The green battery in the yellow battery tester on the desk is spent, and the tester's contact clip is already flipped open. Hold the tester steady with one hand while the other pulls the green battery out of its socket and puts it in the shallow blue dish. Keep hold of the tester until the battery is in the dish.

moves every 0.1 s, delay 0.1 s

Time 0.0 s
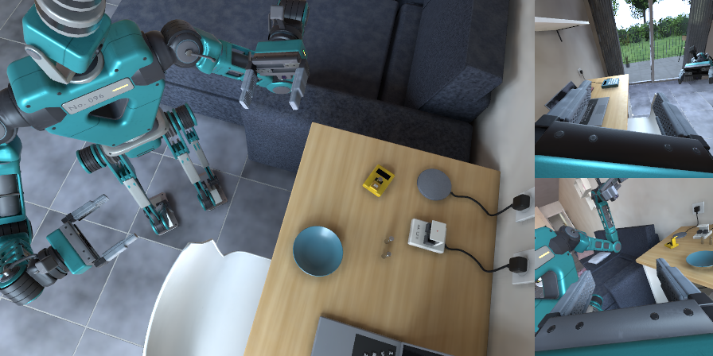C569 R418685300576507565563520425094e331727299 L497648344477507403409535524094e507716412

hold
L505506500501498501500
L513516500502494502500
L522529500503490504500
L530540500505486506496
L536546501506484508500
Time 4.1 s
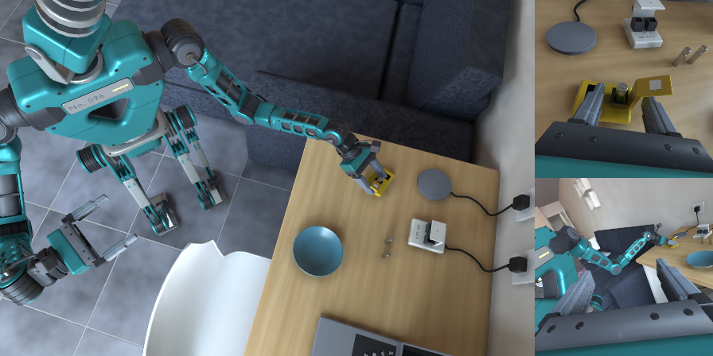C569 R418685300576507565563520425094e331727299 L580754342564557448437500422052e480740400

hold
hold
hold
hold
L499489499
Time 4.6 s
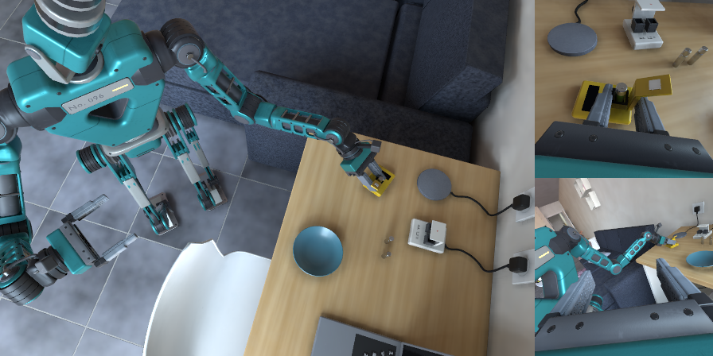C569 R418685300576507565563520425094e331727299 L580753342564557449437500422035e481740400

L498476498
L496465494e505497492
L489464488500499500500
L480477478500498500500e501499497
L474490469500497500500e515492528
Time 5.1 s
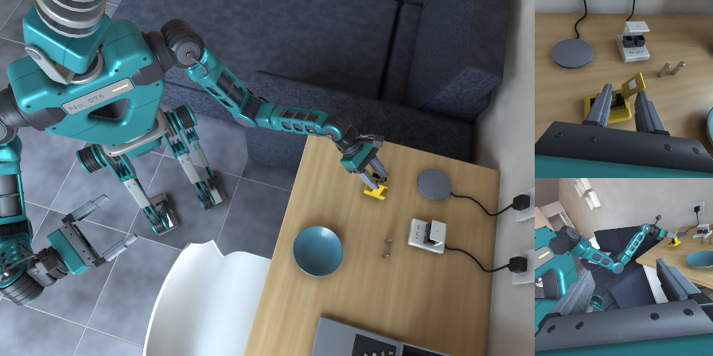C569 R418685300576507565563520425094e331727299 L575739336564557449438500421036e482739398

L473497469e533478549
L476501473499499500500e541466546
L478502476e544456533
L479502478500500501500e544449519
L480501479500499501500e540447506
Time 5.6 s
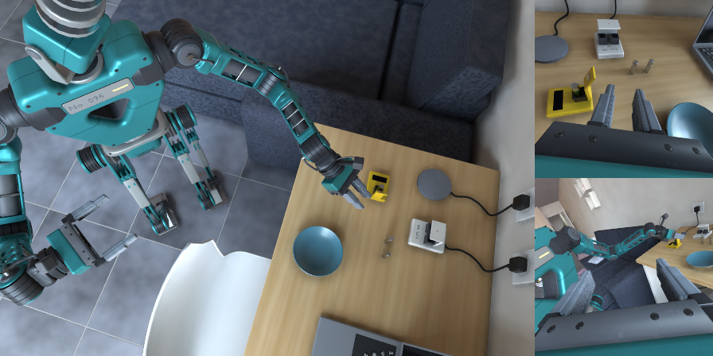C569 R418685300576507565563520425094e331727299 L562738321567557452441500419023e504720416

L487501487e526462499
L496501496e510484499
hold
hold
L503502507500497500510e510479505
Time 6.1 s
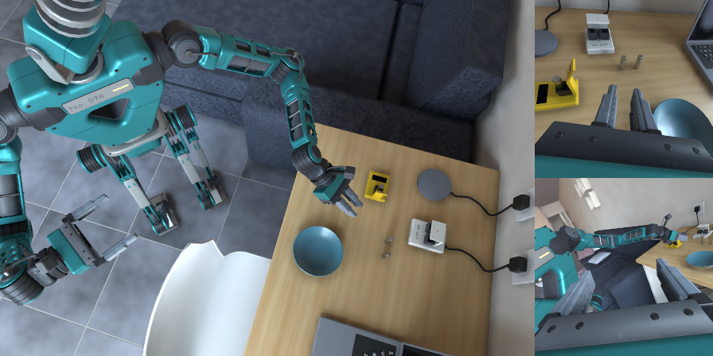C569 R418685300576507565563520425094e331727299 L558738317567557452442500419023e510710416

L507505517500493500529e516464508
L511506526500489500500e515459509
L513508532500487500540e511463507
L515507535500486500534e507470507
L513508533501487501532e504480505
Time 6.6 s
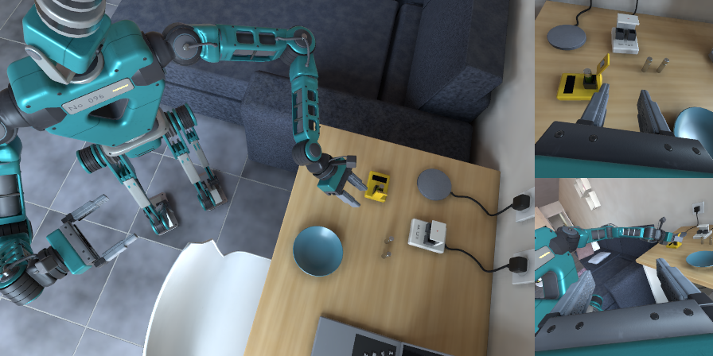C569 R418685300576507565563520425094e331727299 L564742332576557467460500408053e517691421

L510507524501490501500
L506505516500493500500
L503502508500496500500
hold
hold
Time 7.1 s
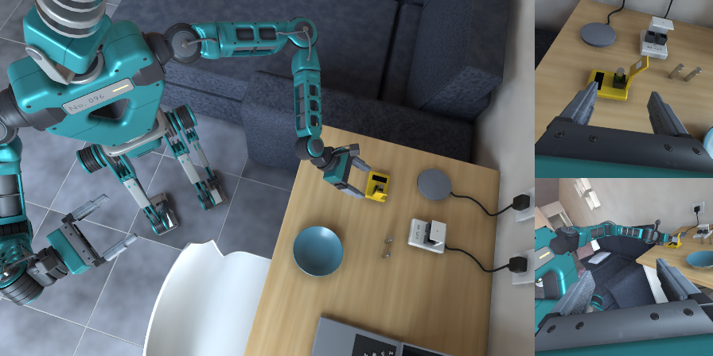C569 R418685300576507565563520425094e331728299 L567744339579557476471500404076e517688422

hold
L505509499500501500491e502496494
L511517497500501500488e504492488
L516516496e504495486
L517514496e502500489
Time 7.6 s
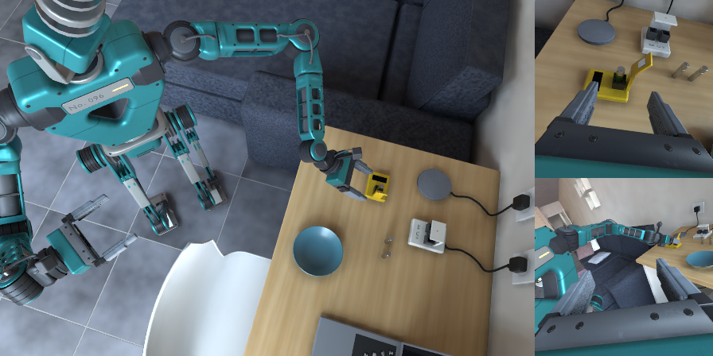C569 R418685300576507565563520425094e331727299 L571748339578557475470500405071e518687419

L516512496
L516509495
L515507495
L512505496
L506503498
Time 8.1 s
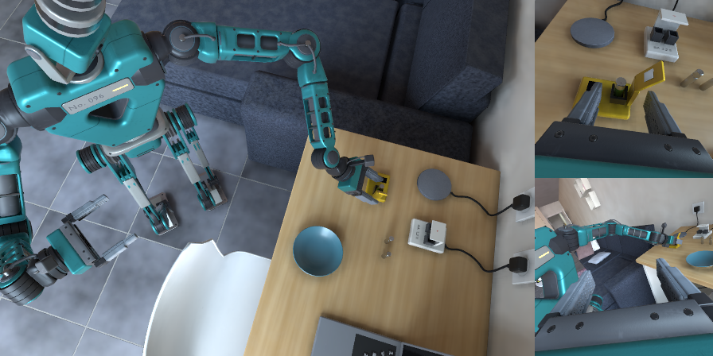C569 R418685300576507565563520425094e331727299 L580754336578557475470500405064e519689412

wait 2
L500500500500500500460
L501500500500500500460
L501500500500500501460
hold
L500500500500500500467
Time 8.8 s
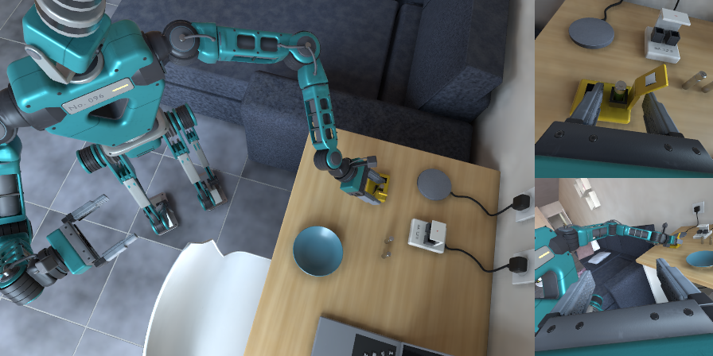C569 R418685300576507565563520425094e331727299 L581754336578558475470500405051e519689412

L500500500
hold
hold
hold
hold
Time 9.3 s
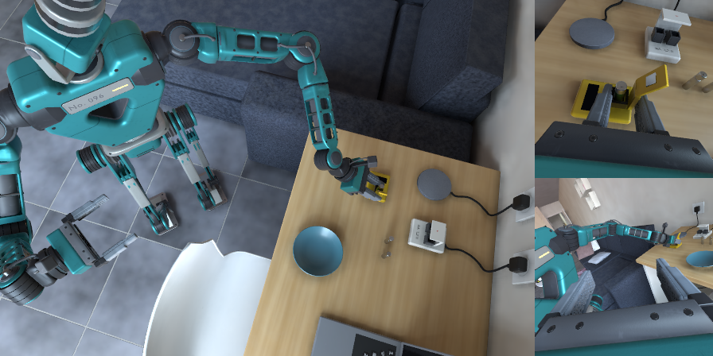C569 R418685300576507565563520425094e331727299 L581754336578558476470500405035e519689412

L500489499
L499476498
L496466496500500500500
L489465490
L478476478
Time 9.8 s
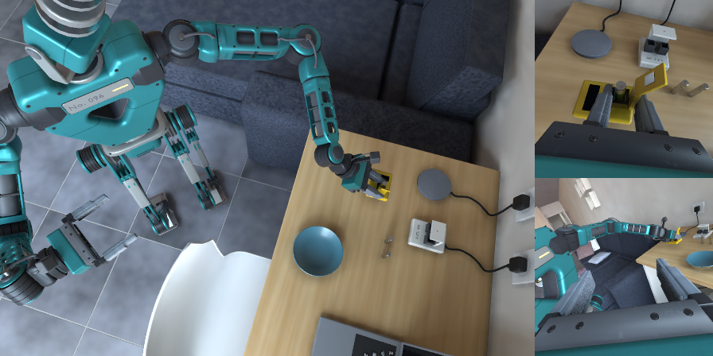C569 R418685300576507565563520425094e331727299 L579743334578558475470500405035e519686414

L467490466
L461497460e501508467
R501501499 L460499459e499509463
R505506491499504501500 L460500459e496511461
R512513482498508503500 L460500459e494510459
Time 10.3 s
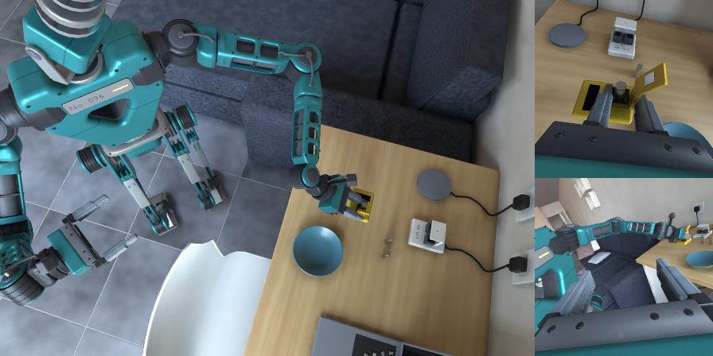C569 R420686298577508563561520423094e331727299 L558739312578558475470500405035e519690397

R519521471496512505500 L460499459e491509458
R524526463495515506500 L459500460e488509457
R527529459495517507500 L459500460e485505455
R528531456495518507500 L459501460e483494452
R527531455494519507500 L460500460e480484449
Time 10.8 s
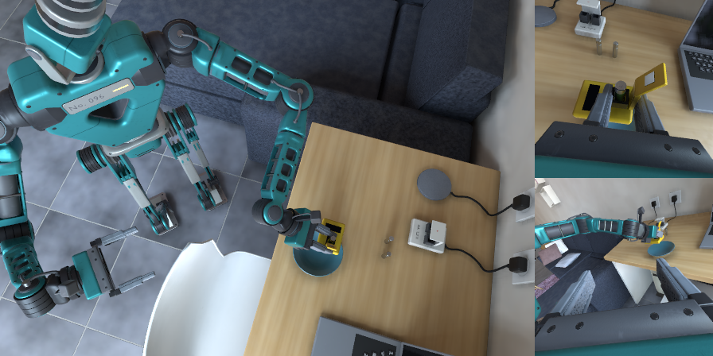C569 R433701278590522538535518408094e334726297 L535739290578558476470500405035e512692373

R527532455494520508500 L460499460e475483449
R527531455494520508500 L460499460499499500500e470489454
R526531455494520507500 L460500460e464493455
R526531455494519507500 L460500461500500500500e460494458
R525530456494519508500 L463502463
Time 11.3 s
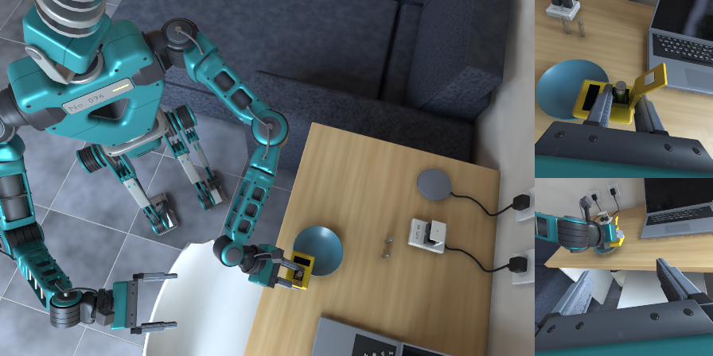C569 R446716255593536505501511401094e340725295 L515739270578557476471500404035e498687351

R524527458494518507500 L473513473
R521524463495516506500 L483525484e471510484
R515519473496512504500 L493529493e480511491
R509512483497508503500 L498527498e487514496
R505505492 L500521501
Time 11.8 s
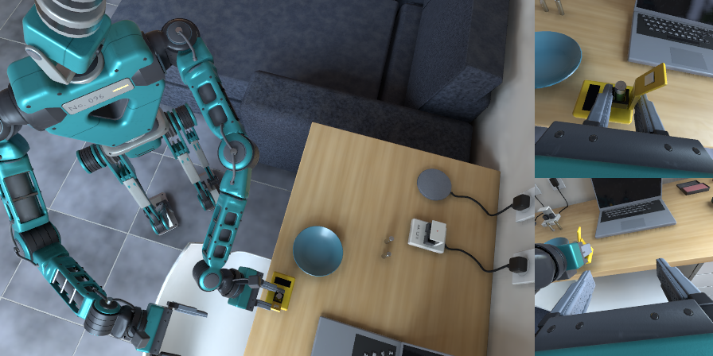C569 R457730236586545475472500404094e354723293 L504751259578557476471500404035e478692338

R502501497 L500512501
L500505500
hold
hold
L500500500500500500500
hold
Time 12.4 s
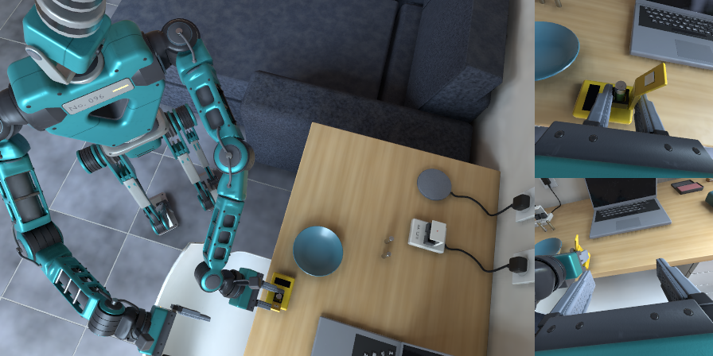C569 R458730235585545475472500404094e354723293 L505754259578557477471501404035e477694338

hold
hold
L500500500500500500519
hold
hold
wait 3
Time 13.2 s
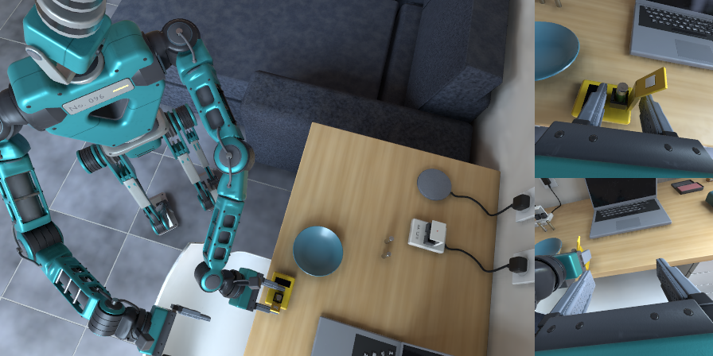C569 R458730235585545475472500404094e354723293 L505754259578557477471501404054e477694338

hold
L493498502499500500500
L483494506
L477488507500503500500
L476483507501508501497
